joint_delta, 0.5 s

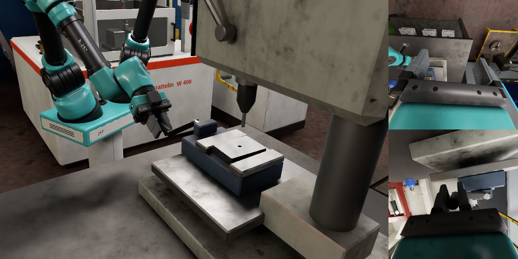R joints 17 21 122 -150 30 141, 647 -405 135, 76 -31 -57, 39 92 1, 20. L joints -44 29 76 -14 89 15, 529 -39 382, 0 0 -100, 50 86 0, 94. Camera 1121 -1046 520, -46 78 -43, 85 52 5

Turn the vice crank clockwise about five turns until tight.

R441606499522603535481
